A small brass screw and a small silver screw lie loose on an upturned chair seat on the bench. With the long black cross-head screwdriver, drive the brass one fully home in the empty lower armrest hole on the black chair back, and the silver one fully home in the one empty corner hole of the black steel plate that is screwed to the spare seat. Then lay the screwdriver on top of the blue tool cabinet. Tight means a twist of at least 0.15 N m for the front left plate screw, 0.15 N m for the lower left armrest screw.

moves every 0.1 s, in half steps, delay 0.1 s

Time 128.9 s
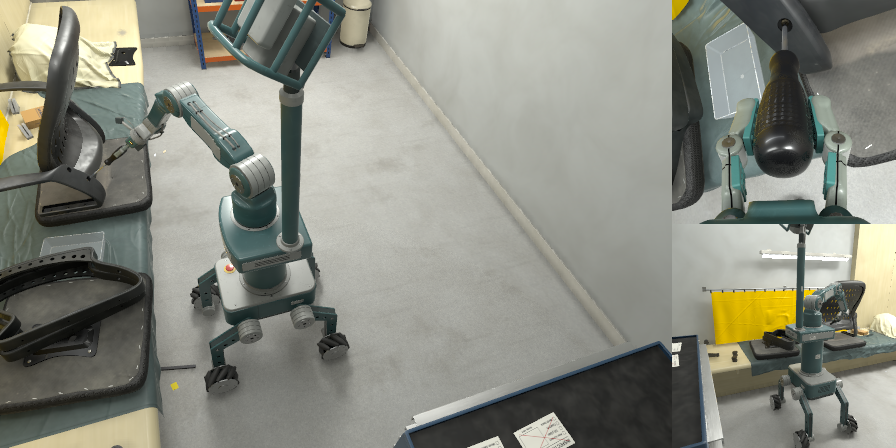C548 R306807603424559474498538593031

R523480507
R547464506
R562458468506496503500
R565462423513490504500
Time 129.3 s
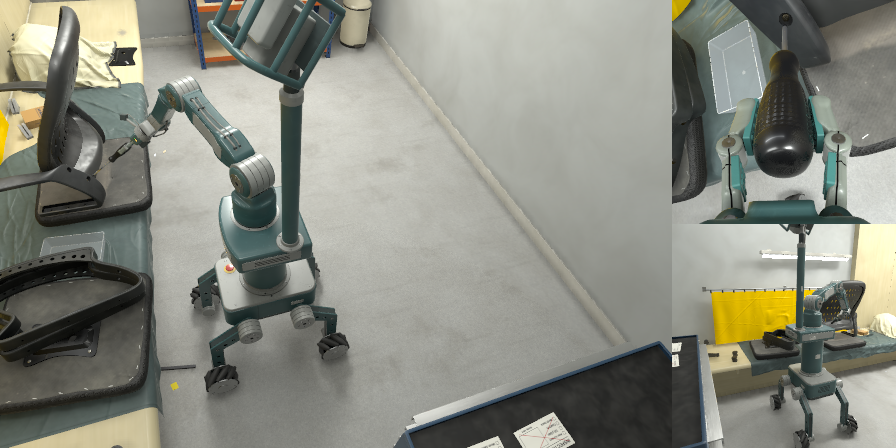C548 R312802604423559475498537593031

R554456404531474506500
R540454408550456510500
R527456416562444508500
R517458417567438505500
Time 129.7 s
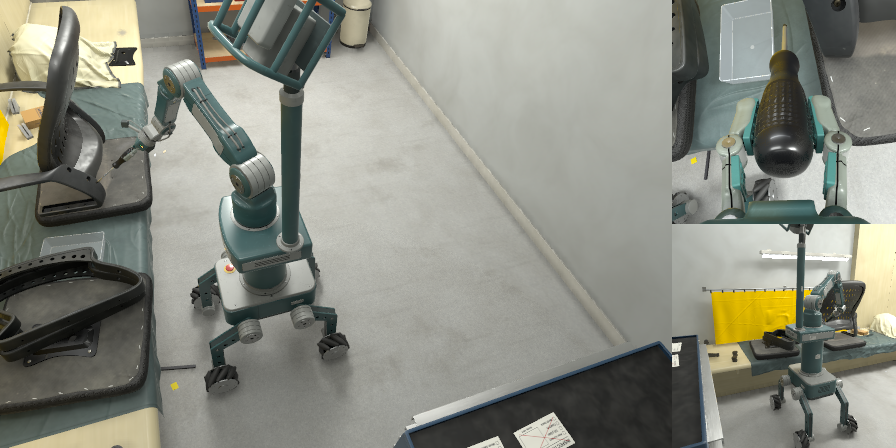C548 R323794585426562474475510596031

R514464424567436505500
R512470426565434506500
R509472428563432504500
R505476431561430504500
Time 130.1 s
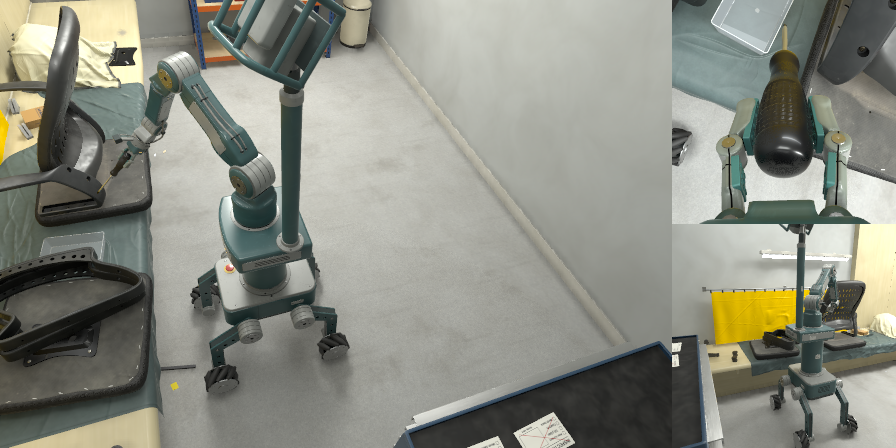C548 R325787569436573475434466567031

R506480437557428507500
R504480437555426507500
R501480431555424507500
R503484429552424509500
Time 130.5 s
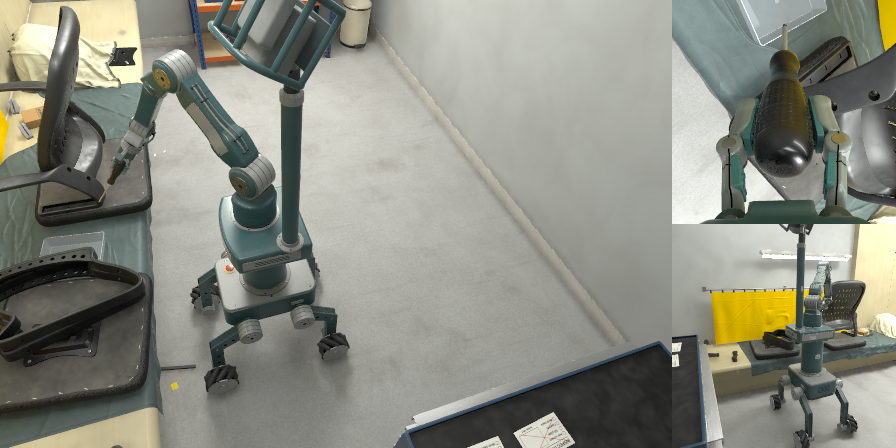C548 R325783553448582477416445495031

R503488429548422510500
R498490426546418510500
R497496418542418511500
R497500416536416511500
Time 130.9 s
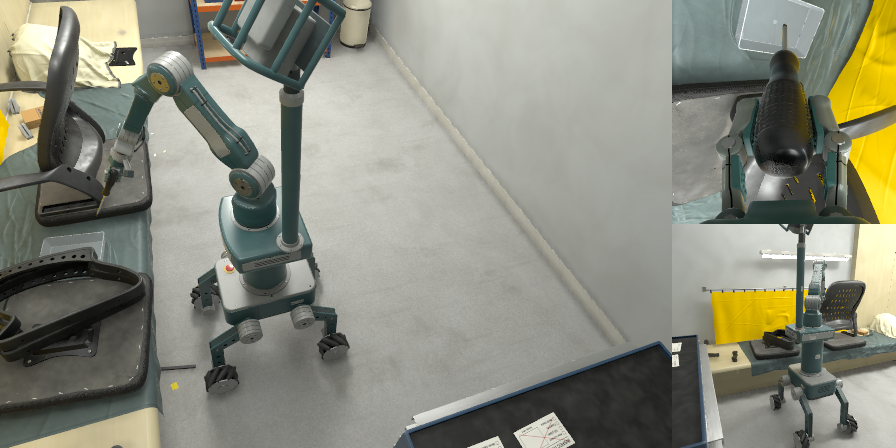C548 R325781539454586477438451439031

R494500410532414510500
R491498404530414510500
R493498398528412512500
R494498394526412513500
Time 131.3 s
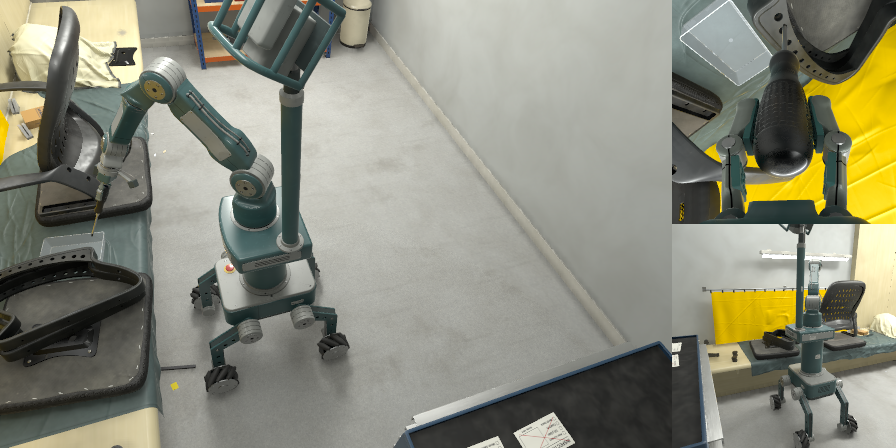C548 R323782518464589472494468406031

R490498396522412511500
R494496392522412511500
R500496391522414513500
R502498391520412514500
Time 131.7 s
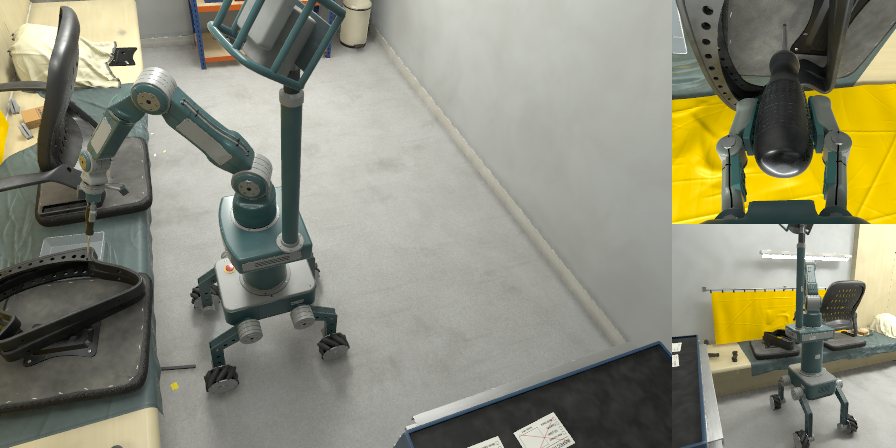C548 R321783495476592468556486419031

R504498391520410514500
R504496395518412514500
R510498394518412516500
R510498394518412516500
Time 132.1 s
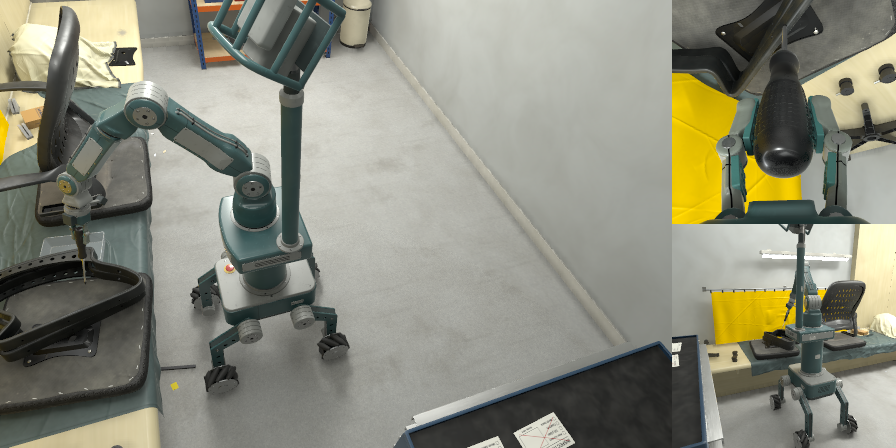C548 R322783471488595471596503471031

R508496390520410516500
R509498396518412516500
R507498396518410516500
R505500397518410516500
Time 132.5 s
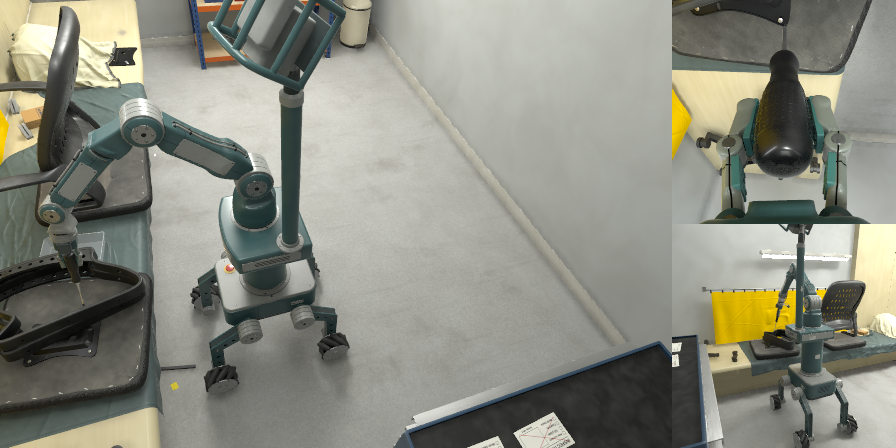C548 R324783447494598479591514539031

R501502399516410518500
R495504402515410520500
R478514412511412521500
R466530422509414521500
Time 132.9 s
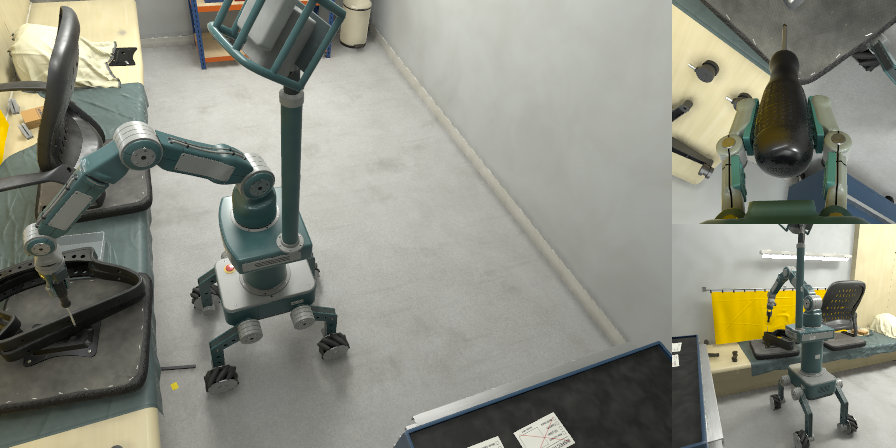C548 R323785425491599488544515589031

R458564445506428515500
R465592466505448509500
R478592485503466506500
R487574496501478504500
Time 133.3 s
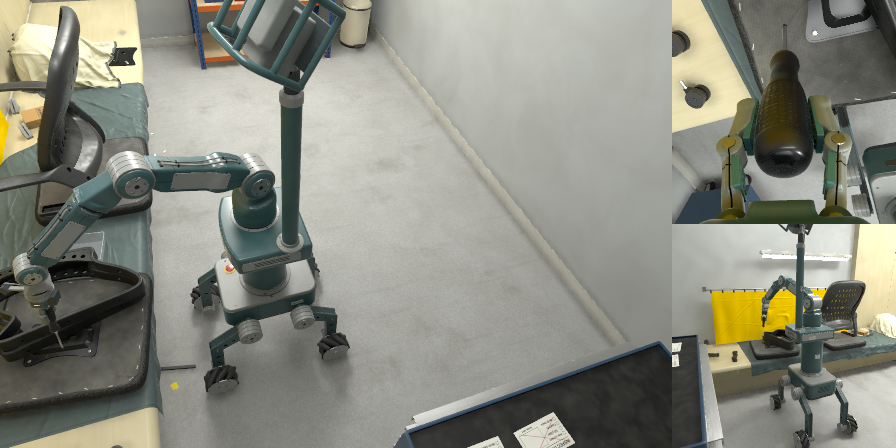C548 R315801414488599488496511599031

R492550499500486502500
R492532501500490500500
R496512503
R499502504
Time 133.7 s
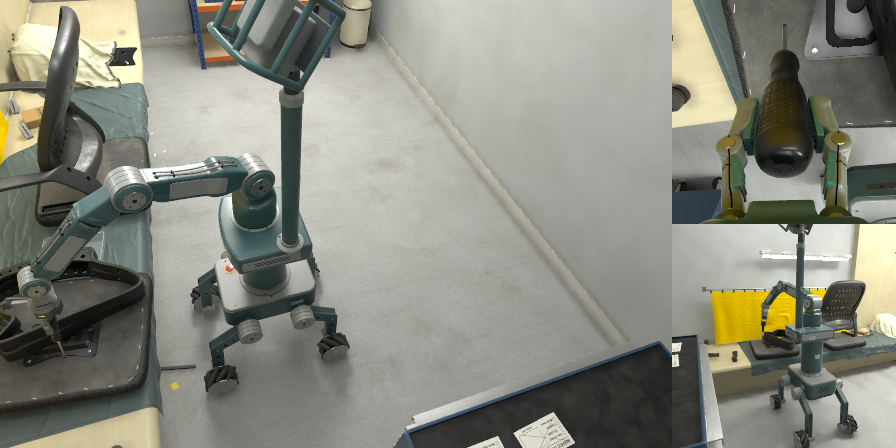C548 R313812413489599488485510598031

hold
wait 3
R501496504
R501496506
hold
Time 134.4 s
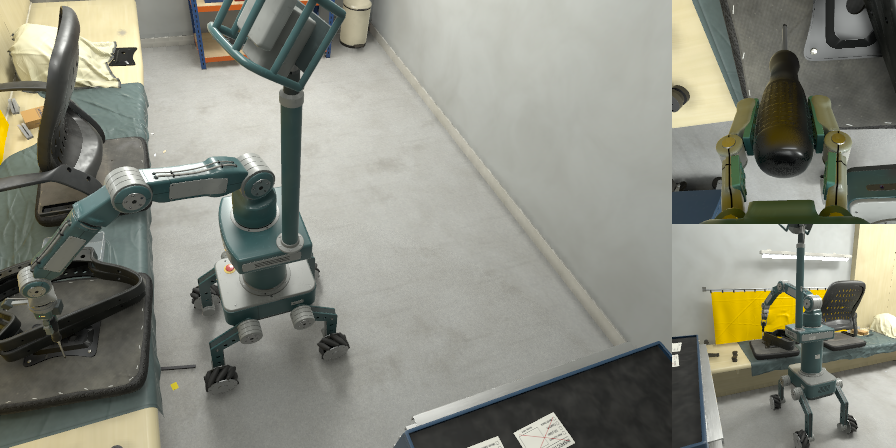C548 R313812413489599488485511598031

hold
hold
R509506509507500495500
R520520517513500490500
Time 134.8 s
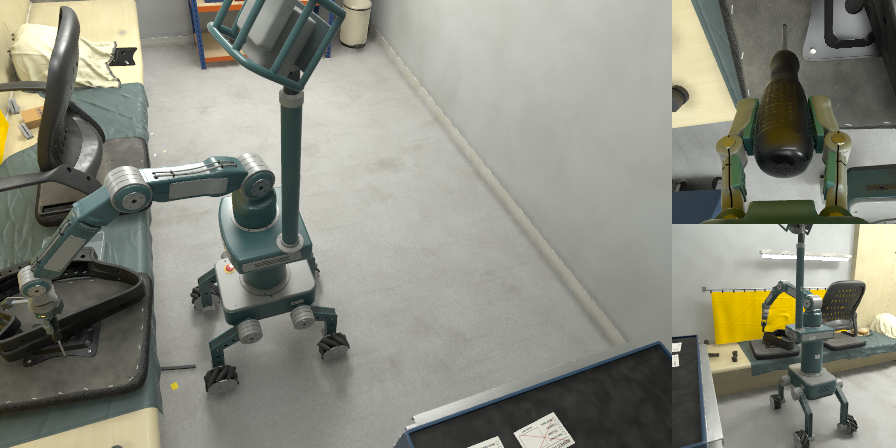C548 R313812414489599488485510598031

R527528525515500488500
R523526525514500486500
R516524518511500491500
R509522511505500495500
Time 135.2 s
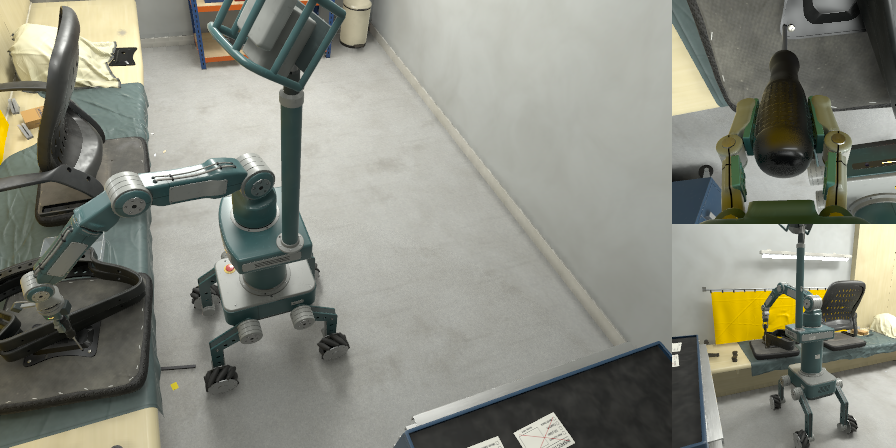C548 R318818418498600499486501599031

R505510505502500498500
R500500502
hold
hold
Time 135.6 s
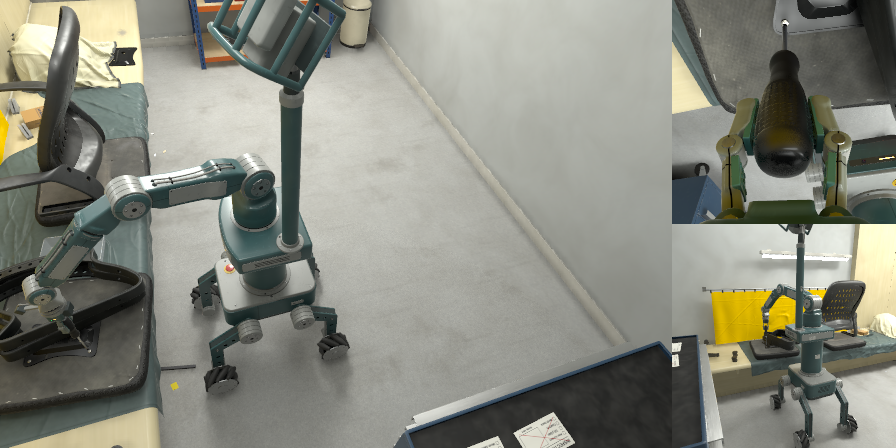C548 R318821419500600500486500599031

hold
R502496502
R502498502
R502500502
R502502502
R500502502
R500502500
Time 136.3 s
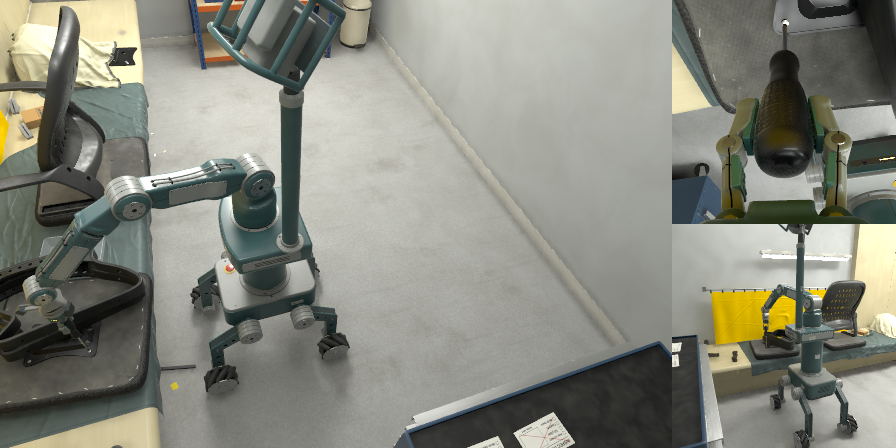C548 R319822419500600500486499599031

R500502502
R502502502
R500502502
R500502502
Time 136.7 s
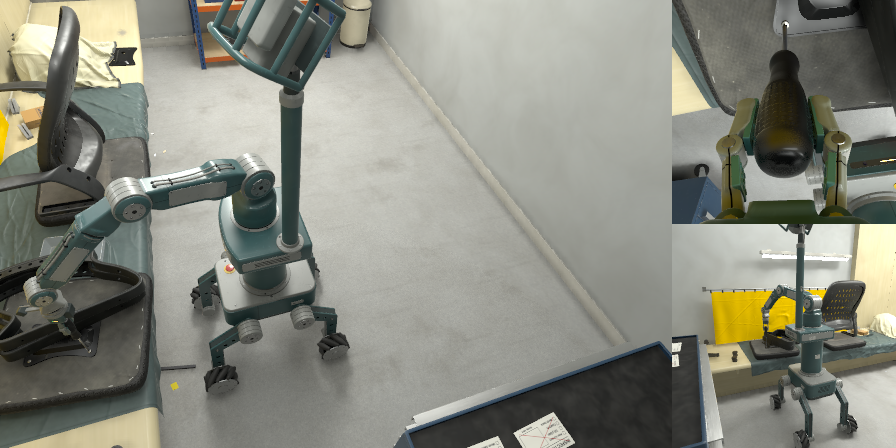C548 R319823419500600500486499599031

R502496502
hold
hold
R500496502
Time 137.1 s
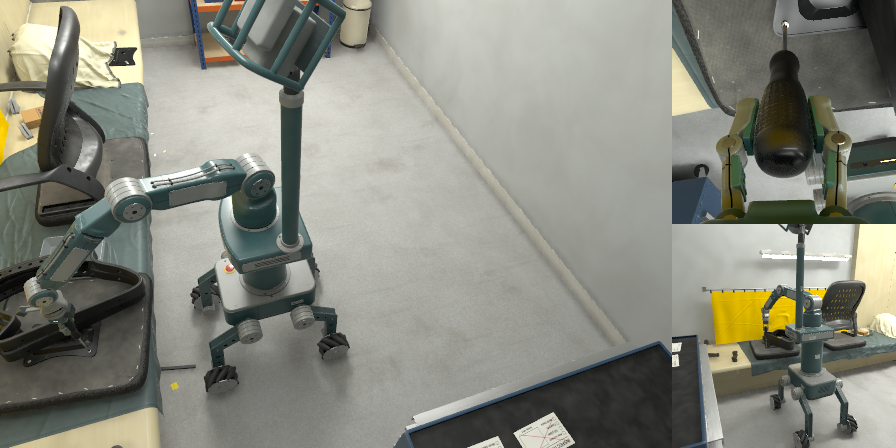C548 R319823419499600501486499599031

hold
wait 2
R500498500500512500500
R500500500500528500500
R501500504498550500500
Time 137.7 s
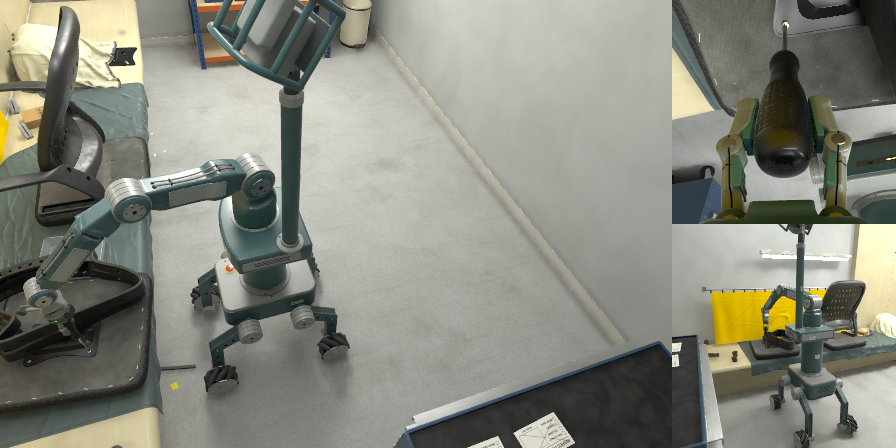C548 R318823419500600501492499600031

R503500504498570502500
R498500502500580500500
R500500502500582500500
R503500504498582502500
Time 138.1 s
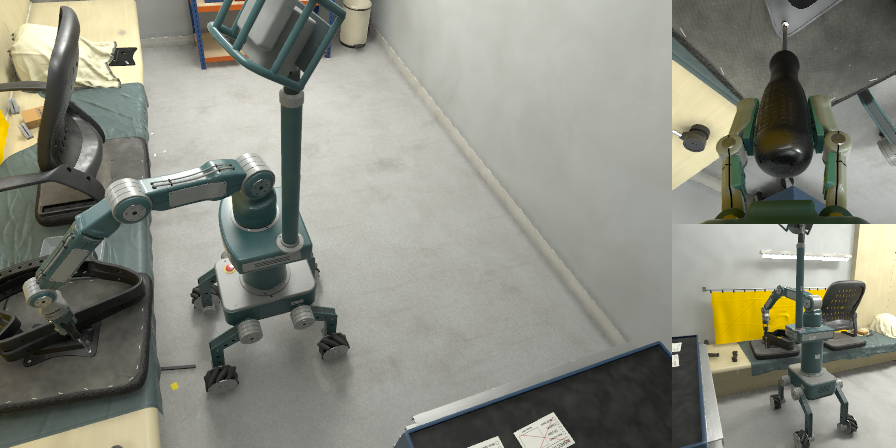C548 R318823419500600501542499591031

R503500504498582502500
R501500504498582500500
R501500504498582500500
R502502502500582502500
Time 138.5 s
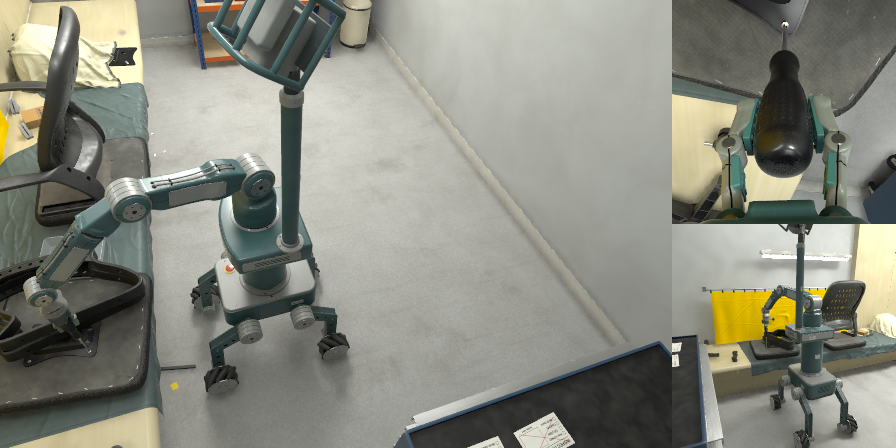C548 R318823420500600501586500550031

R502502502500582502500
R503502504498582502500
R503502504498584502500
R503502506498582502500
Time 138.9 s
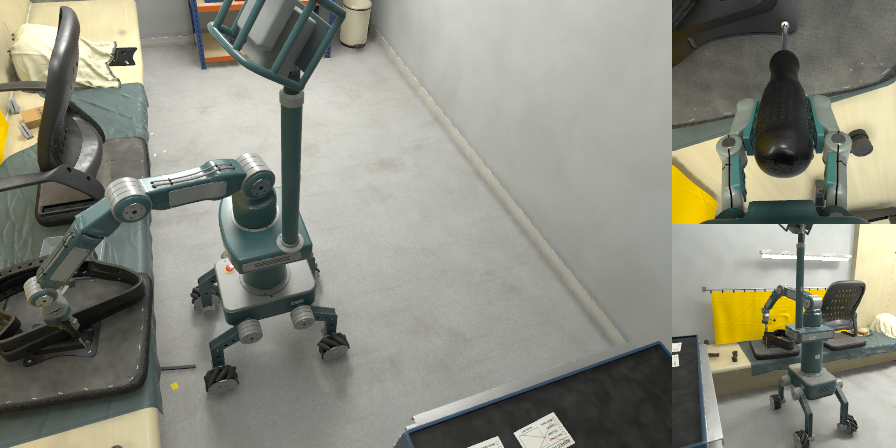C548 R319824420500600501599500484031

R501502506498582500500
R500504502500582500500
R504502501500584502500
R504502503500582502500
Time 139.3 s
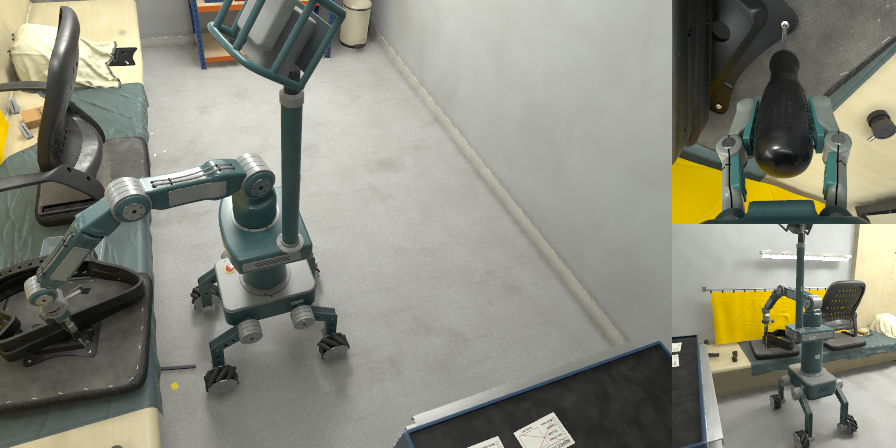C548 R319824420499600500572501430031

R503504504500582500500
R503504504500582500500
R503504504500582500500
R503504504500582500500
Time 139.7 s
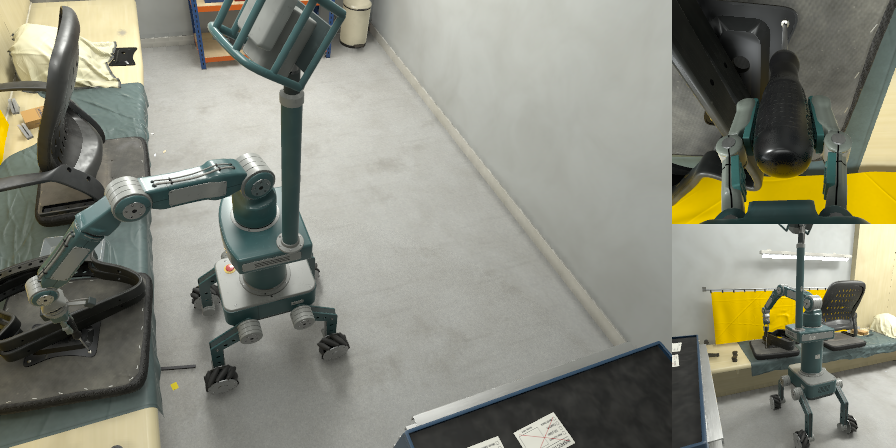C548 R319824420500600500520500402031

R504502501500584500500
R504502501500582500500
R504504501500582500500
R502504500500582500500
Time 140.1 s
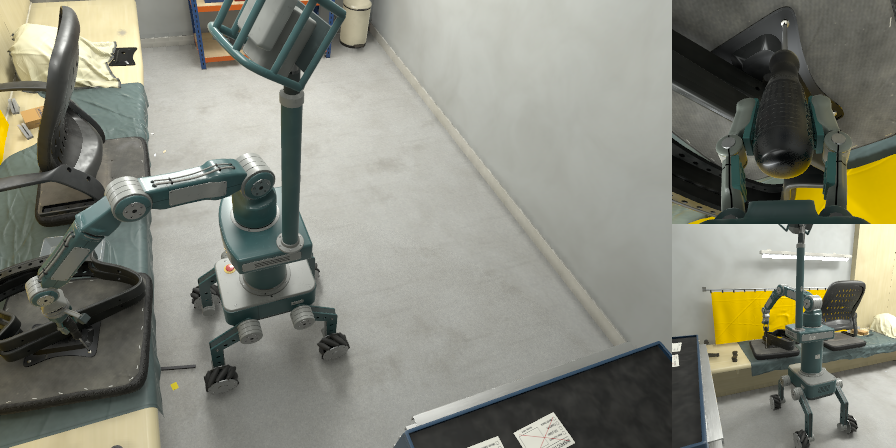C548 R319824420500600500467500406031

R502502500500582500500
R502502500500582500500
R506502501498582502500
R504502501498584502500
